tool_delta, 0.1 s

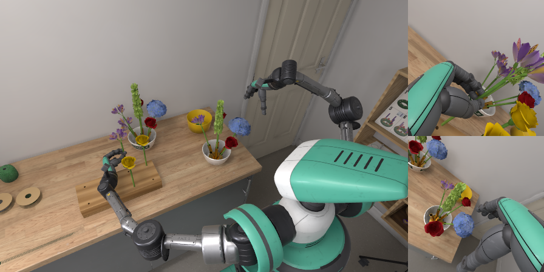R 240 605 834, 0 100 0, -47 0 88, 96, tips 15 -12 123, 21 106 124, 4 106 125, -13 107 122, -28 104 102. L -336 888 798, 50 13 86, 86 -2 -50, 2, tips 15 -37 125, 24 -54 126, 6 -55 125, -10 -42 57, -22 -42 52. Base. Camera 1091, 3 69 72, 100 -5 0

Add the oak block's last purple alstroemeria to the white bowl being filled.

R500500500 L513496482500502501498t501491497i499505498m501504499r500500501l500500500 B500500500
